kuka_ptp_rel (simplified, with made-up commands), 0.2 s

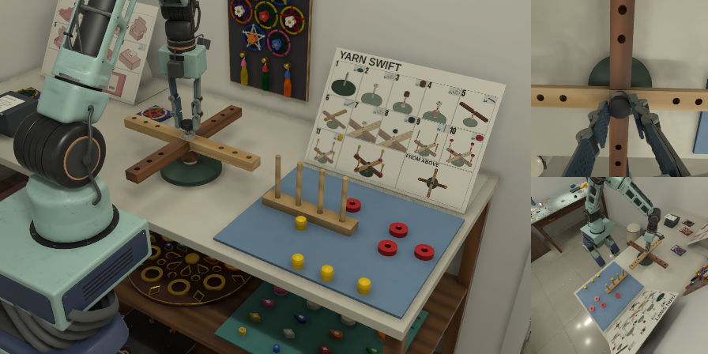R joints 5 31 24 102 -16 49 -167, 509 116 924, 1 0 -100, 23 -97 0, 33. Torso joints 338. Base. Camera -554 -721 1610, 73 43 -54, 50 -86 0

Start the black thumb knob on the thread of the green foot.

PTP_REL {A1 0.08, A2 0.42, A3 0.06, A4 0.17, A5 -0.39, A6 -0.51, A7 0.26}
GRIP(27.8)
